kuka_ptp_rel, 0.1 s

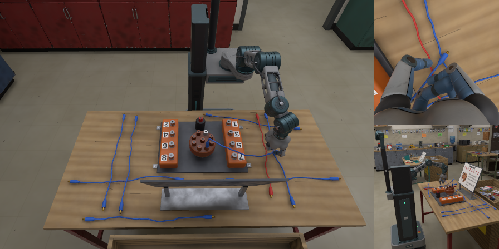R joints 73 15 54 64 -26 69 3, 206 -614 70, 15 15 -98, 41 -91 -8, 30, tips 0 -27 157, -15 0 130, 0 22 157, 23 0 97. Torso joints 570. Base. Camera -236 -1190 990, 0 62 -78, 100 -1 0

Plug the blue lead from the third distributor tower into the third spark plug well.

PTP_REL {A1 -0.07, A2 -0.12, A3 0.28, A4 -0.28, A5 -0.10, A6 -0.04, A7 0.28}
GRIP(29.8)
